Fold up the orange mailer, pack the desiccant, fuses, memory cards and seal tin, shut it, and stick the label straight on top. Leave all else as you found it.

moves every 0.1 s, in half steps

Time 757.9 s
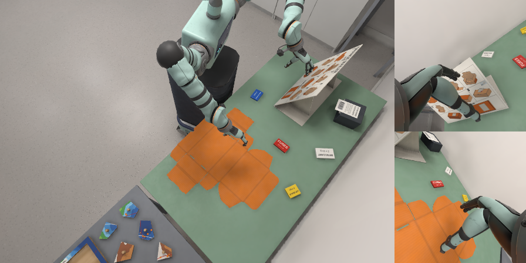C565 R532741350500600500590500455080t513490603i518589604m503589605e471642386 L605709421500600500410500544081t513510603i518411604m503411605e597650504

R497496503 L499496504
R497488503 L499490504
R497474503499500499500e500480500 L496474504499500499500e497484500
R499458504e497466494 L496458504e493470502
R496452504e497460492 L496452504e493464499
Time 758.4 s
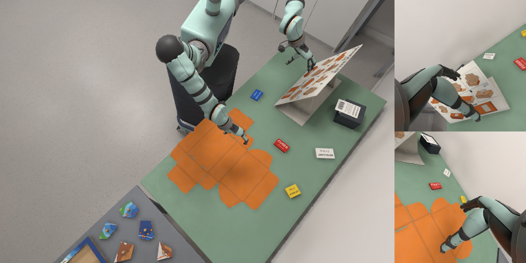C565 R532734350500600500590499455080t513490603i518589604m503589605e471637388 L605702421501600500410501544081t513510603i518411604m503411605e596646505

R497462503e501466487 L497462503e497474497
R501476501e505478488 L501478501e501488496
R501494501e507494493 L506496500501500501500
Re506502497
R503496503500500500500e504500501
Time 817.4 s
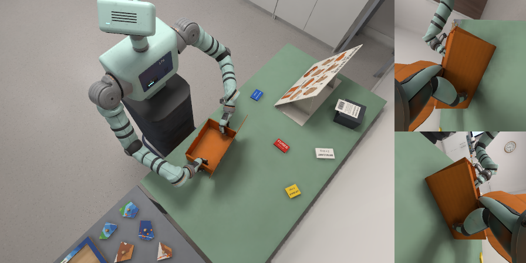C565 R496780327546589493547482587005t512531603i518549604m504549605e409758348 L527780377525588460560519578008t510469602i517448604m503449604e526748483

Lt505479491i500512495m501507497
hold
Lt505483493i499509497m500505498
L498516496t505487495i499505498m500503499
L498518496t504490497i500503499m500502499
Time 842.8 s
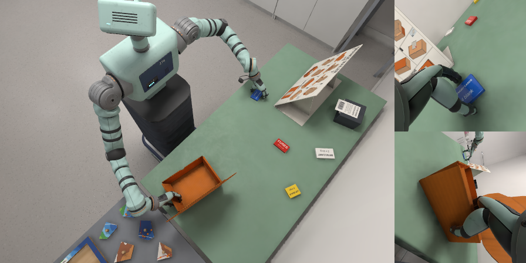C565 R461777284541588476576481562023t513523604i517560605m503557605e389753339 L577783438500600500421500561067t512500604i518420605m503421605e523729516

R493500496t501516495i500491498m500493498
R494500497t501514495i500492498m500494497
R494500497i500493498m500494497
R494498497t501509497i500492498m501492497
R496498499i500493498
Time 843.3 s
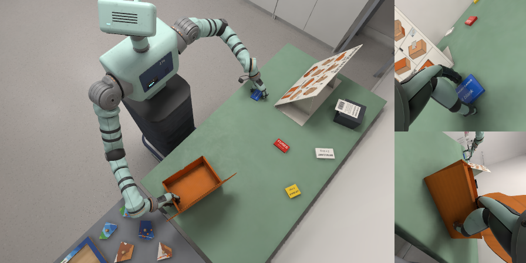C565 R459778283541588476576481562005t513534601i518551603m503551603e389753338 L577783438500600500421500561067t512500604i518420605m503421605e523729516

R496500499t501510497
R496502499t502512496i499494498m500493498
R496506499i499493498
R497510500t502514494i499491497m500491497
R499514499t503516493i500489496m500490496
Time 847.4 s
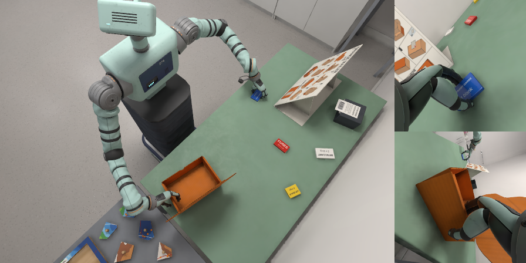C565 R459773285540588476577482561033t512516604i518562606m503562605e387752338 L577784438500600500421500561045t513489604i518432605m503431605e523729516

R480428534517506523500 L497486500
R464424537521510527500 L491448495
R449432532521514527500 L484410485499502499500
R439440526520518526500 L470402470500510500500
R435448525520520523500e437448481 L459410455500522500500
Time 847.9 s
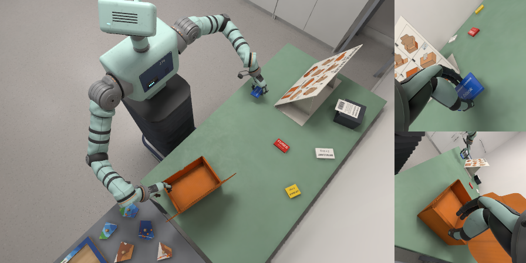C565 R448755294516598489587492549033t512517604i518562605m503562605e371740329 L574768434501600500423500564045t513489604i518432605m503431605e527721518

R433450523520522523500e438444485 L453430447500530500500
R436452520520520523500e441440485 L450448442499536501500
R461470513512512514500e464458489 L449458440500538503500
R488488505e490484496 L450460439500540500500
L452460440499540501500
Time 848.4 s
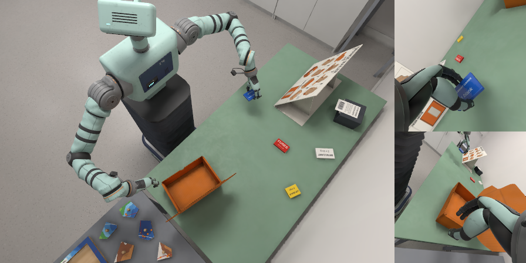C565 R435746298500600499593500536033t512517604i518562605m503562605e360729327 L561754418501600500448500585045t513489604i518432605m503431605e536715511

R499498501501500501500 L449462440499538501500e530502455
L449462440499538501500e531506447
L453462444499536501500e531504447
L470476468499524501500
L490490491
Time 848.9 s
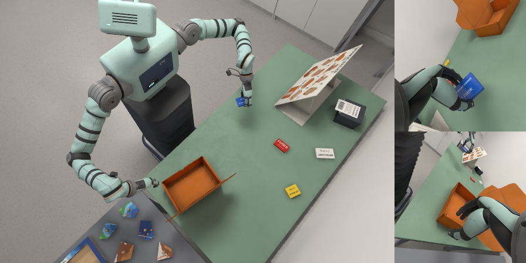C565 R435747298500600500593500536033t512517604i518562605m503562605e360729326 L549745404500600500477500597045t513489604i518432605m503431605e544715499

L497496500
hold
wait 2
L500498503
hold
hold
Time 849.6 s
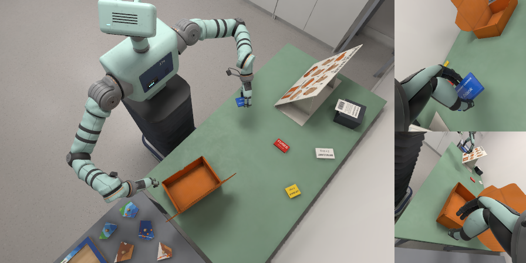C565 R435747298500600500593500536033t512517604i518562605m503562605e360729326 L549745404500600500477500597045t513489604i518432605m503431605e543715499

hold
B500500498
B501501491
L499498501 B502502481
B503503472
B504504463
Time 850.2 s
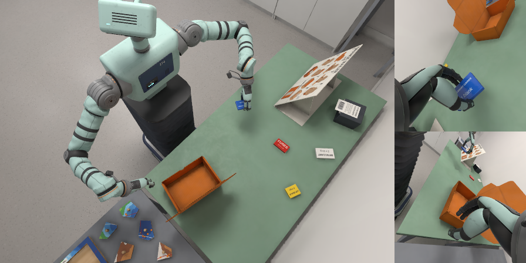C565 R429747298500600500595500531033t512517604i518562605m503562605e355729330 L548745398500600500483500598045t513489604i518432605m503431605e548716493

B504505454
B505506445
B506506439
Lt500480497 B507507433
B507508429
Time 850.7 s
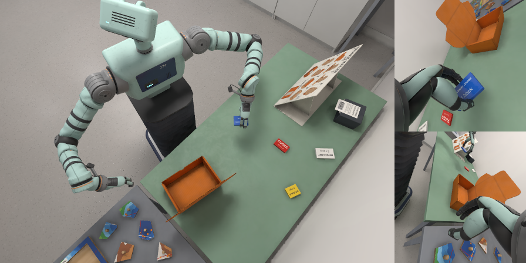C565 R404747301500600500600500510033t512517604i518562605m503562605e339729349 L542745373500600500504500600045t513489604i518432605m503431605e563715466

B508508425
B508508422
B508508421
B508508422
B508508423
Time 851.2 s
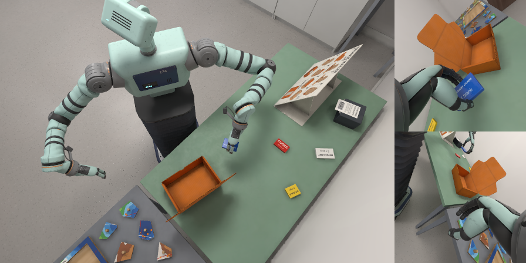C565 R373747314500600500598500480033t512517604i518562605m503562605e325729379 L526745342500600500534500594045t512489605i518432605m503431605e573715425

B508508426
Lt502479496i499513498 B507507430
B506506435
B506506441
B505506449
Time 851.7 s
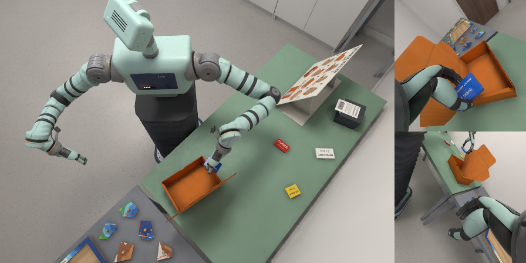C565 R350747333500600500589500455033t512517604i518562605m503562605e320729408 L505745319500600500557500582045t512489604i518432605m503431605e572715387

B504505457
B504504465
B503503474
B501501484
hold
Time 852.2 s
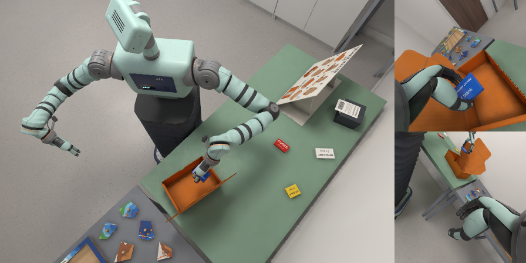C565 R341747343500600500583500444033t512517604i518562605m503562605e320729421 L493746311500600500566500575045t512489604i518432605m503431605e568715370

hold
hold
Lt503480497
hold
hold
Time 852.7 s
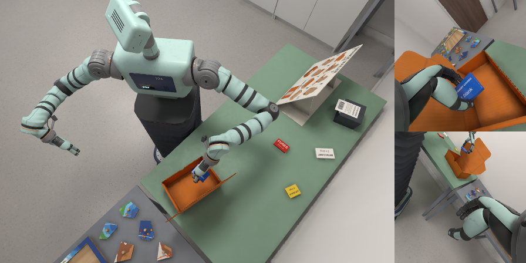C565 R341747343500600500583500444033t512517604i518562605m503562605e320729421 L493745311500600500567500575045t513489605i518432605m503432605e567715370

hold
hold
R500502503e485480508 L500504503e507484495
R501518501e464450519 L501518501e515464489
R501534501e458444519 L500532500e516462485
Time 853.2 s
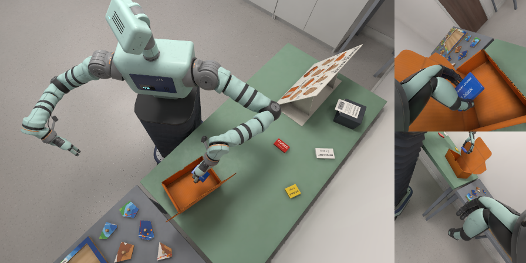C565 R341748343500600500583501444033t512517604i518562605m503562605e317723423 L493747311500600500567500575045t513489605i518432605m503432605e569712369

R500538500e468456512 L500536500e513472485
R500528500e478466507 L501528501e508478488
R500510503e488466505 L503510503e505476494
Re494472503 Lt500479496e503478497
hold
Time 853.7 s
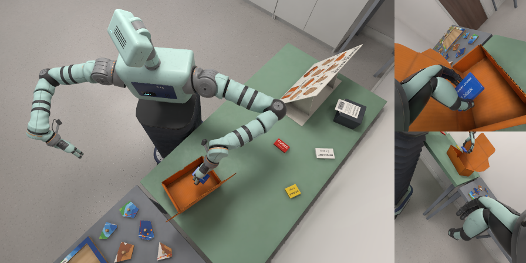C565 R341755343500600500583501444033t512517604i518562605m503562605e311713426 L493754311500600500566500575045t513489605i518432605m503432605e572705367

R502498504
hold
hold
L499522499
L497558497
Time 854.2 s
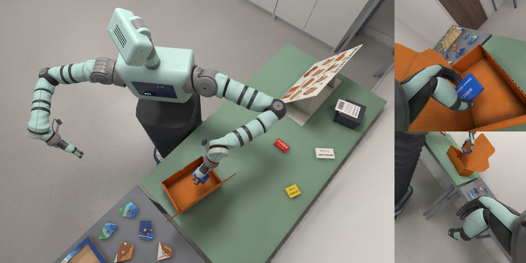C565 R341755343500600500583500444033t512517604i518562605m503562605e311713426 L493756311500600500567500575045t512489605i518432605m503432605e571706367

L497582500
L500588503
L501578501
L500564503
L500546503
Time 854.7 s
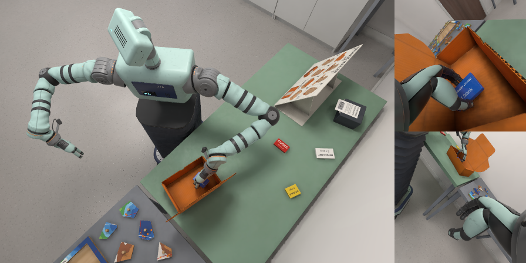C565 R341755343500600500583500444033t512517604i518562605m503562605e311713426 L492778311500600500567500575045t512489605i518432605m503432605e569722368

L500532503
L501516501
L501504501
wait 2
Lt501485498i500509499m500505499
Lt500496500i500503500m500501500
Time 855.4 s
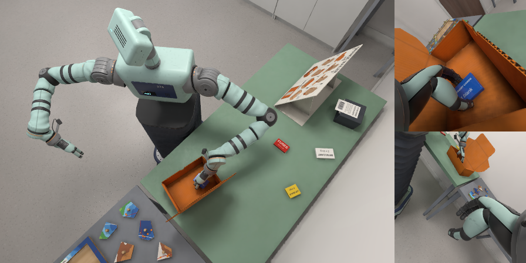C565 R341755343500600500583500444033t512517604i518562605m503562605e311713426 L492783311500600500567500575045t512489605i518432605m503432605e568725369

Lt500501500i500499500m500499500
Lt500501500i500498500m500498500
Lt500501500i500498500m500498500
Lt500502500i500497500m500497500
Lt500506500i500494500m500493500
Lt500508500m500491500
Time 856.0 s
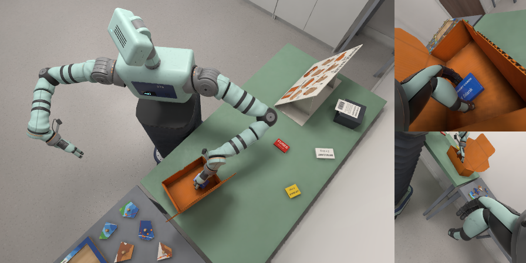C565 R341755343500600500583500444033t512517604i518562605m503562605e311713426 L492783311500600500567500575055t512494605i518427605m503427605e568725369

Lm500492500
Lt500502500m500494500
hold
Lt500498500
Lm501499500
Lm501500500
Lm501501500
Le496510502
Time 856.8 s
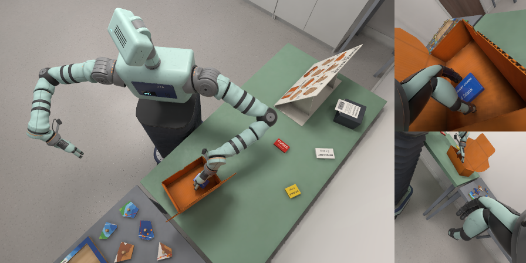C565 R341755343500600500583500444033t512517604i518562605m503562605e311713426 L492783311500600500567500575063t512497605i518424605m504420605e568725369

Lm500502501e492534515
Lm500502501e484560526
L500498503m499503500e476574532
Lm499503500e468578536
Lm500503500e459578533
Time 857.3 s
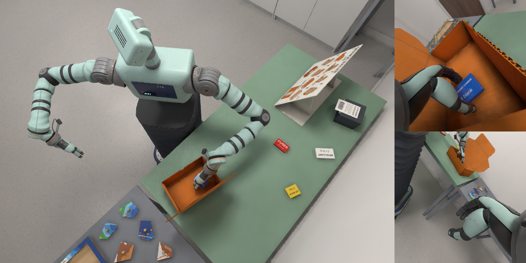C565 R341755343500600500583500444033t512517604i518562605m503562605e311713426 L492783311499600500567500575061t512497605i518424605m503423605e563740376

L501498501e464560524
Lm500501500e479528511
hold
hold
hold
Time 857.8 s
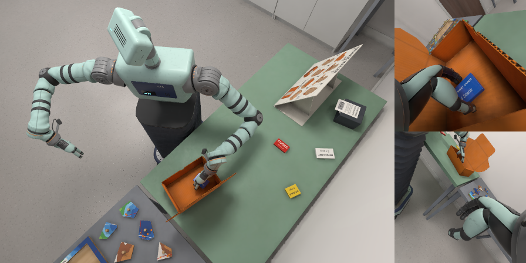C565 R341756343500600500583500444033t512517604i518562605m503562605e311713426 L492783311500600500567500575060t512497605i518424605m503424605e559748380

L501454501t500501500i500499500m500499500
L501410501m500498500
L503396503
L510400507501502499500i500499500m500499500e525440469
L535420521501510499500e537442504
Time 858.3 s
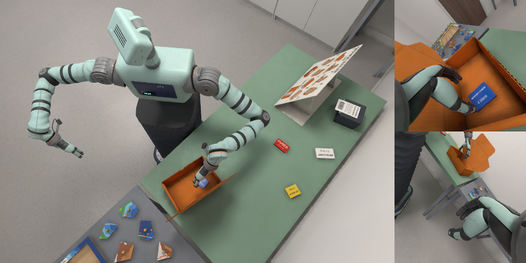C565 R341756343500600500583500444033t512517604i518562605m503562605e311713426 L493763311500600500567500574062t512498605i518423605m503423605e564736373

L563446535501516501500e548446546
L583470545501520501500e545458576
L590486549500522500500e534472590
L592494551500522500500e523484591
L593494549501522499500e514490583
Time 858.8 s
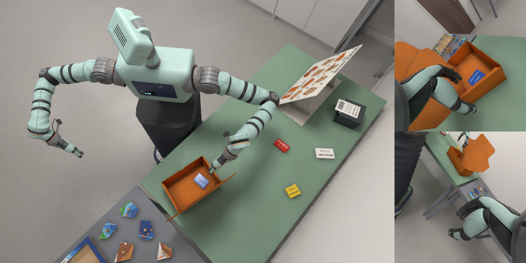C565 R341755343500600500583500444033t512517604i518562605m503562605e311713426 L514755323500600499579501561063t512498605i518423605m503423605e575727394

L594496548501520499500e507496576
L593498546501514499500e501498571
L596504543
L597508542503498500500
L598512537503488500500
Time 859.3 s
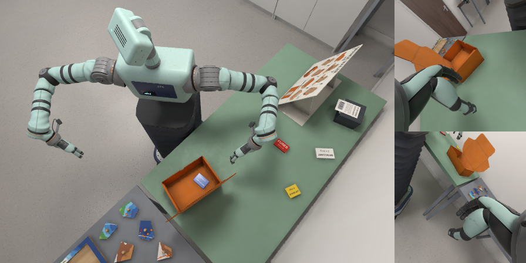C565 R341755343500600500583500444033t512517604i518562605m503562605e311713426 L538755333499600499585501552063t512498605i518423605m503423605e575727414

L599514533501480499500
L599516533500474497500e484510548
L598518532501472499500e485510540
L599520530501474499500e487508532
L601520532501476499500e490508523
